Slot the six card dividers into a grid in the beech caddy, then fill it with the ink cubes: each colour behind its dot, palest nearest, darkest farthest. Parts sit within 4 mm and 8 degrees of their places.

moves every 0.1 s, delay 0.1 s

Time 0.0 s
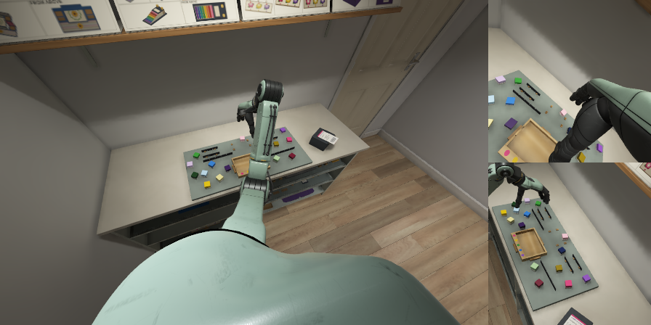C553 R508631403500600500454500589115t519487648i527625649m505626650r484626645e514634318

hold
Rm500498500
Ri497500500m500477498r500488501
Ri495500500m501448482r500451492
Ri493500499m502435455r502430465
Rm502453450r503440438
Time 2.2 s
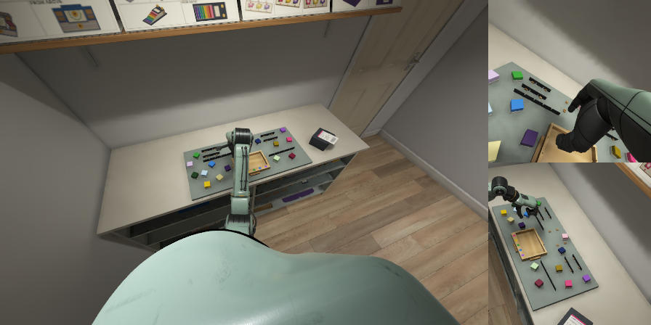C553 R488673400497600507477493597033t520518649i520589650m508552590r486548580e500656292

R486529497502505500500t500510500i501489500
R491519498501503501500t500510500i500494500
R495510499t500510500i501494500
R498504500501501500500t500504500i500499500
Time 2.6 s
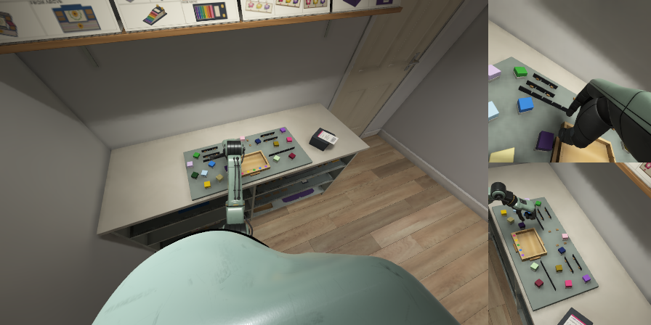C553 R482684399497600509483490598016t520530649i521578650m508552590r486548580e497660285

Rt501508498i502488497m500500498r500500498
R500499500500500500500t500501500i500498500m500501500r500500499
Rt500503500m500500501
R500500500t499502501m500500501r500500501
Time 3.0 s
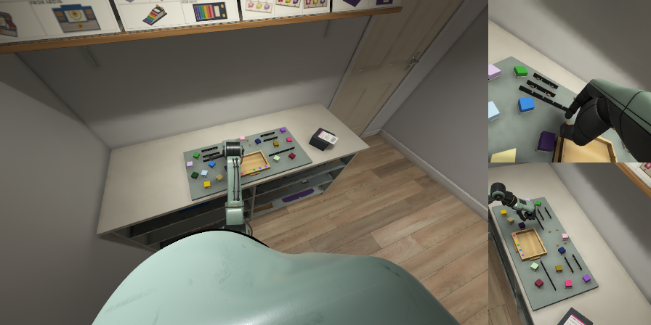C553 R482684399497599510483490598007t520536648i522571649m508553589r486548579e497660284

Rt500510497i501491497m500500499r500500499
Rt500501500i500501500m500499500r500500501 B507500500
Rt500499500m500500501 B519500500
Ri499506502m500500501r500500501 B532500500
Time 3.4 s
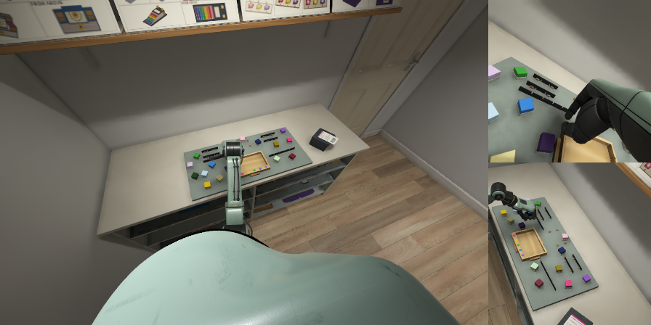C553 R481684400497599510483489598001t520541648i522570649m508552589r486548579e497660284

B539500500
B539500500
B530500500
B515500500
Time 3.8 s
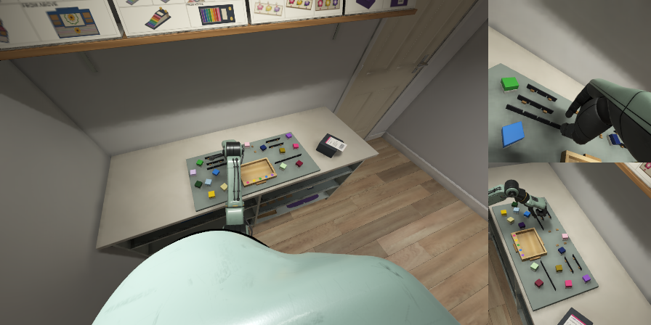C553 R482685398498600509483490598006t520539648i521574651m508553590r486548580e498660281

hold
hold
hold
hold
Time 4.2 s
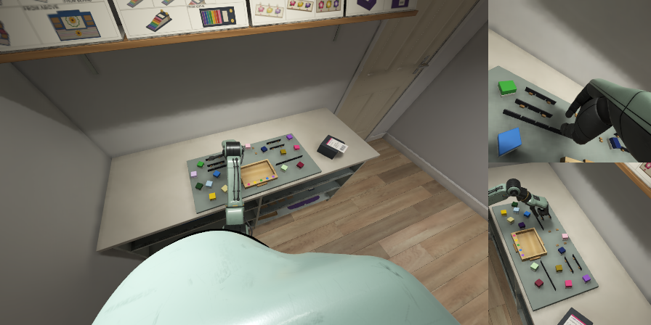C553 R481684399497599510483490598006t520539648i521574651m508553590r486548580e496660285

hold
hold
hold
R500504499
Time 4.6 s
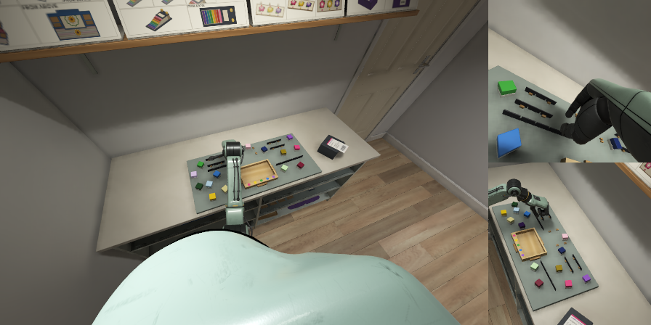C553 R482684399497599510483490598006t520539648i521574651m508553590r486548580e497660284

R500510500
R500513500
R500512500
R500511500
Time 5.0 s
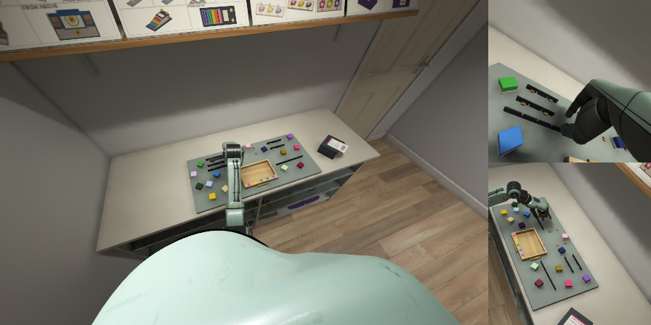C553 R482689399497599510483490598006t520539648i521574651m508553590r486548580e497660283

R500510499
R500506499
R500502500
hold
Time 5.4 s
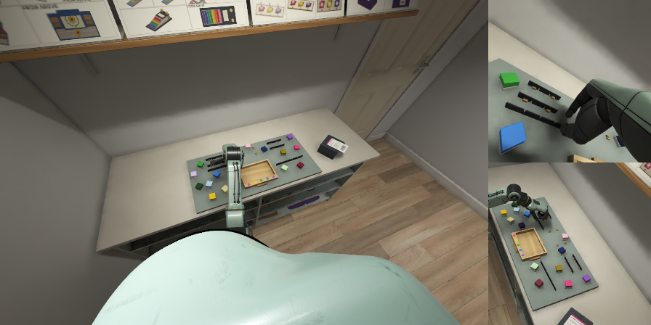C553 R482692399497599510483490598006t520539648i521574651m508553590r486548580e497661282

hold
R500506500
R500512499
R500514499
R500513500t500501501i500497500
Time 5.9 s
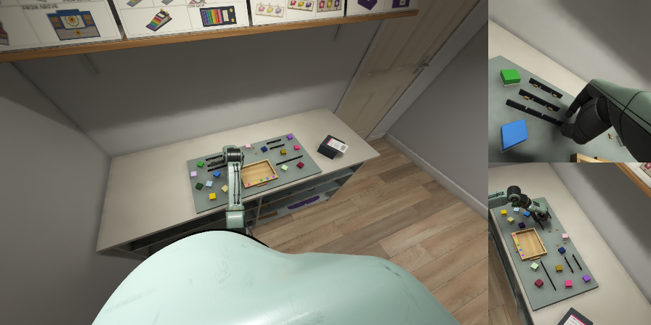C553 R482695399497599510483490598006t520539648i521574651m508553590r486548580e497661281

R501511500t500504501i501494500
R500508500t500505500i501494500
R500504500t500506500i501493500
Rt500506500i501494500
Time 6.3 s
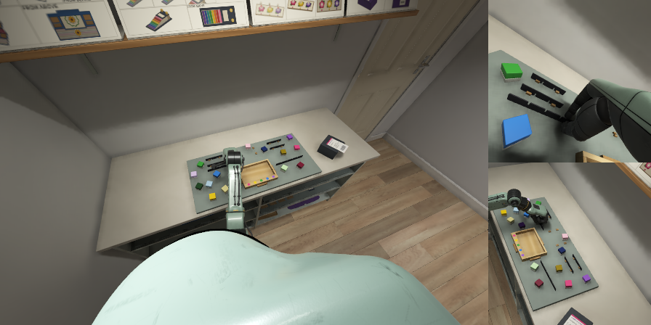C553 R482700399497599510483490598000t520542649i522569651m508553590r486548580e497662280

Ri501494500
Rt500505499i500496499
Ri500495498m500500499r500500499
Rt501508497i501492497m500500497r500500497
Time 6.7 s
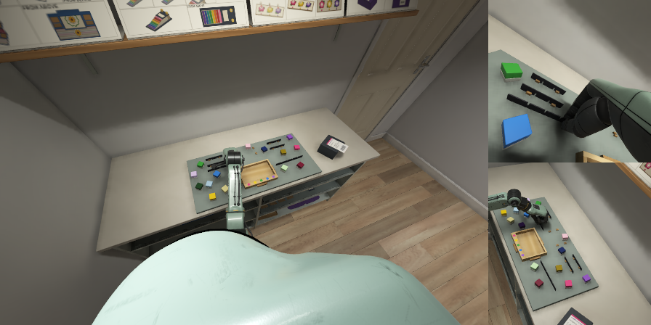C553 R482700399497599510483490598000t520546649i522563651m508553590r486548580e497662280

Rt501513495i502490496m500499496r500500496
Rt501515495m500500496
R500497500t501514495i501493497m500500496r500500496
R500492500m500500496
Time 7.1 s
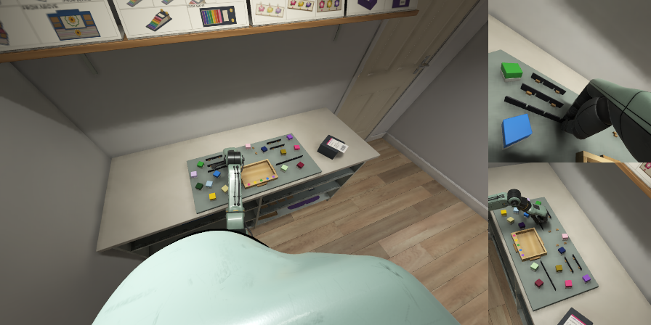C553 R482700399497599510483490598000t519545649i523560650m508552585r486548576e497662280

R500487500m500500496r500500497
R501483500t502514496m500500496r500501497
R506479498
R514479496i501494498m500500496r500501497
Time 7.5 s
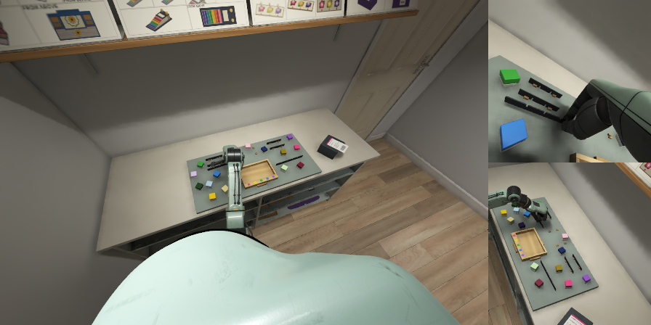C553 R482693399497599510483490598000t519545649i523560650m508552580r486549572e497661281

R525486493
R536495489m500501497r500501497
R543500487500500501500
R546501486
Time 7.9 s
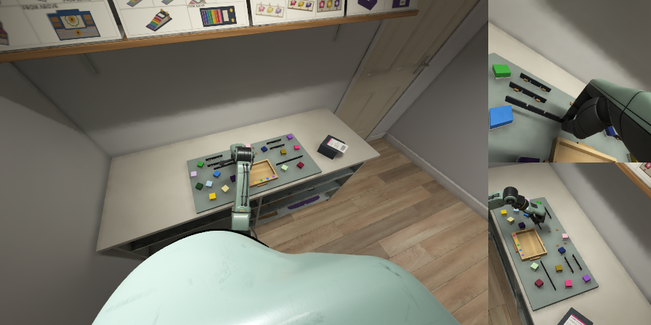C553 R495688395497599510483489598000t519545649i523560650m508553577r486550569e501662279

R547501485500501500500m500501499r500501499
R547501486
R547501486
R546500486499501500500
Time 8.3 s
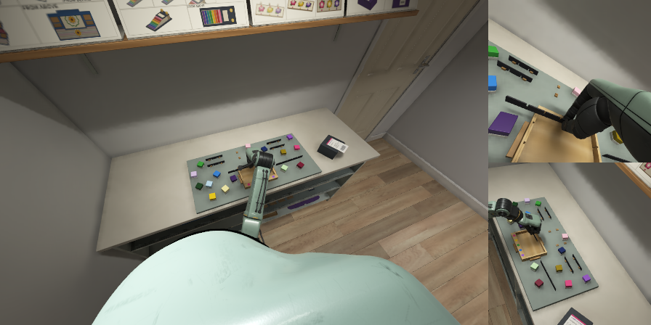C553 R516689388496599511484489598000t519545649i523561650m508554576r486551567e507663275

R540501488
R532503490
R520507494
R509509497
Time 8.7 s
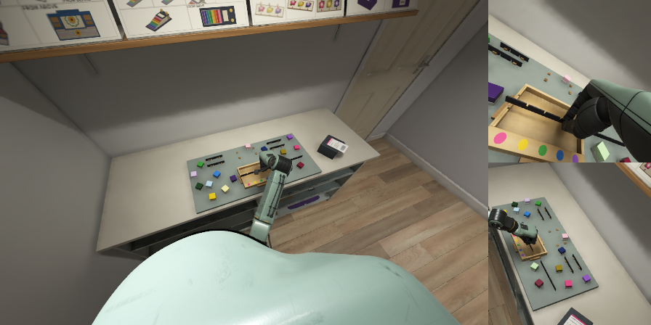C553 R532690383496599510485489598000t519545649i523561650m508554576r486551567e512663273

R503507499
hold
R500500500
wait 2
R499501502498501500500
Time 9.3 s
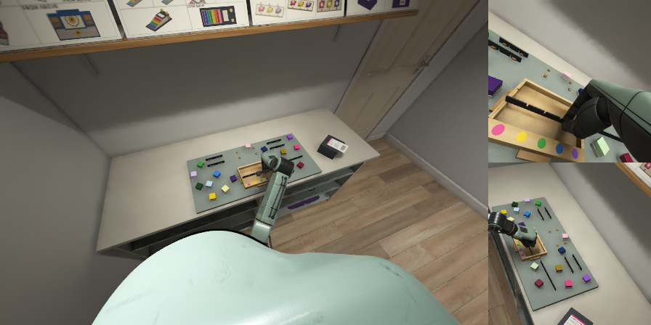C553 R534692383497599510485490598000t519545649i523561650m508554576r486551567e512663273

R499502503496501499500
R499502503496501499500
R499503502t503514495
R500504501499500500500
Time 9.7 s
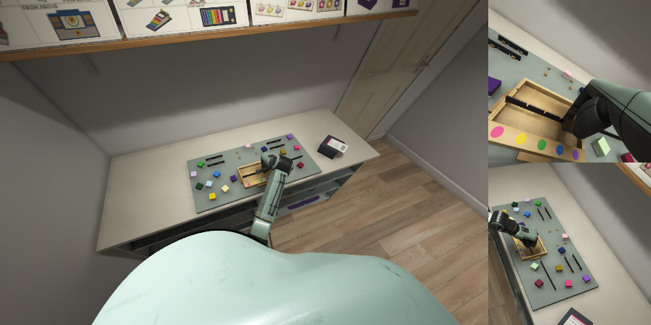C553 R534693384497600506486494599000t519545649i523561650m508554576r486551567e513662275

R500504500
R500504500
R500505500
R500505500
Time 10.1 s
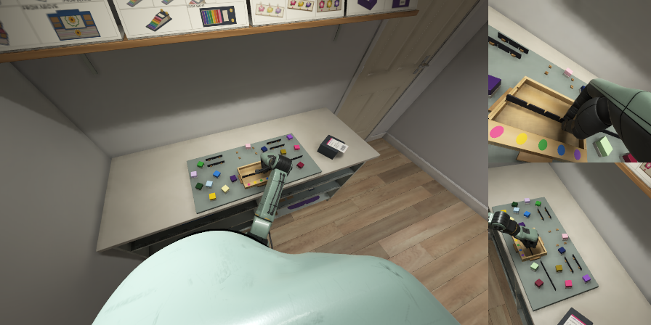C553 R533695384497600505486495599000t520545649i523561650m508554576r486551567e513662275

R500505499
R500504499
R500504500
R500505500
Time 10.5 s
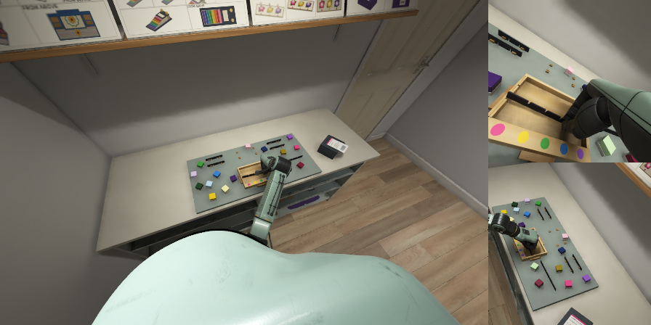C553 R534697384497600505486495599000t520546649i523561650m508554576r486551567e512663275

R500505500
hold
R500500500
hold
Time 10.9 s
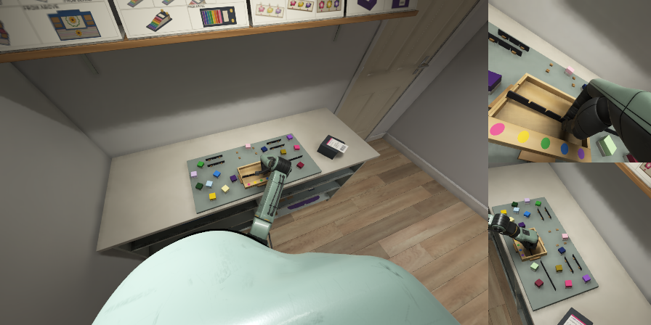C553 R534698384497600505486495599000t520546649i523561650m508554576r486551567e513663275

hold
hold
hold
hold
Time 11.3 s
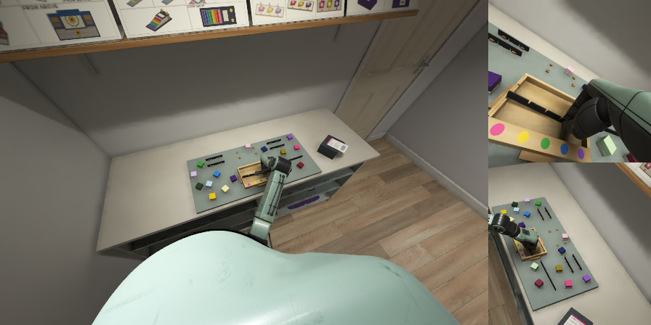C553 R534697384497600505486495599000t520546649i523561650m508554576r486551567e512663275

R500501501498501499500
R500501502497501499500
R499501503497501499500
R499501503497501499500
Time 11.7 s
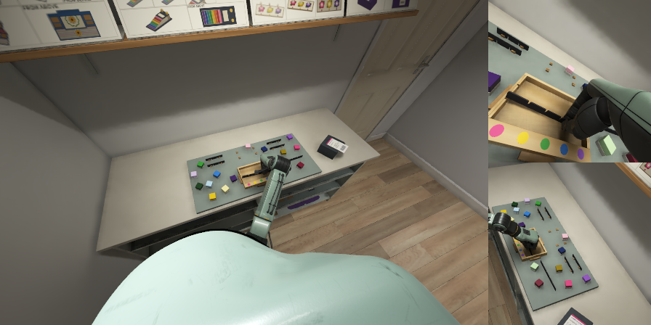C553 R534697384498600502487497599000t520546649i523561650m508554576r486551567e513662276

hold
hold
hold
R500500500
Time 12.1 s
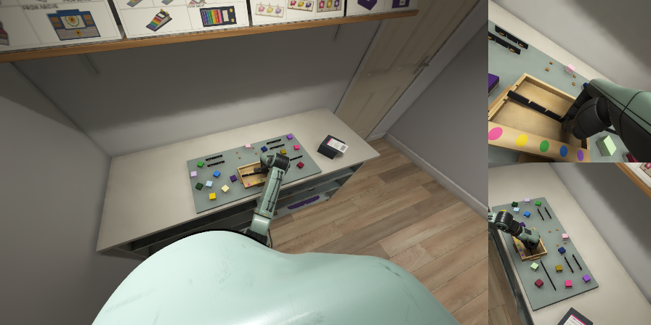C553 R533697385499600500488500599000t520545649i523561650m508554576r486551567e513662278

R500498499502499499500
R500496498504498498500
R500494498504498497500
R500494498504499497500
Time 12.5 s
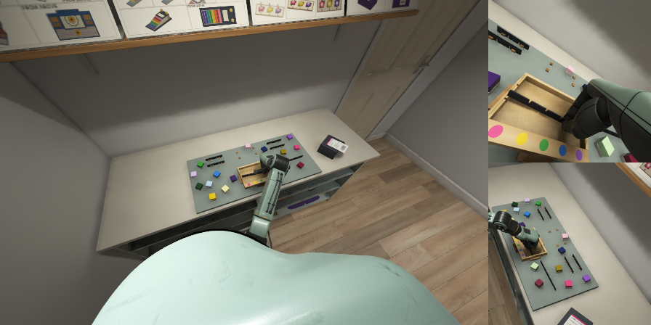C553 R534696384501600503486497599000t520546649i523561650m508554576r486551567e512662276

R500494498504499498500
R500496499504498498500
R500499499503498498500
R500502499
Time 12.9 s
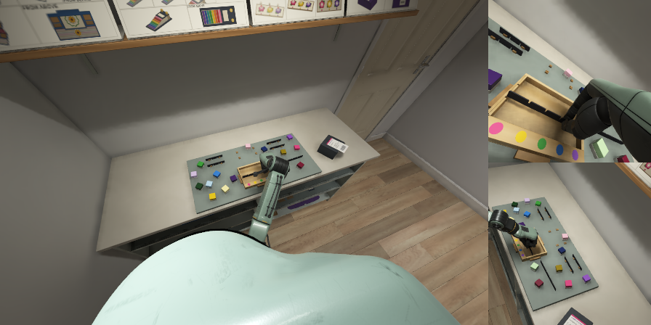C553 R534694384505599509484492598000t520546649i523561650m508554576r486551567e511663273

R500504500
R500505500
R500505500
R500505500
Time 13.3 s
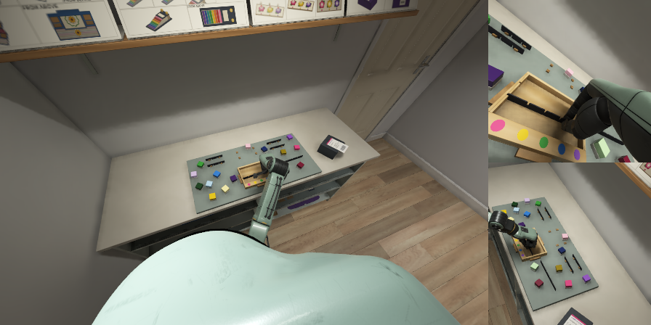C553 R534696384505599510483491598000t520546649i523561650m508554576r486551567e511664272

R500506500
R500506500
R500505500
R500504500
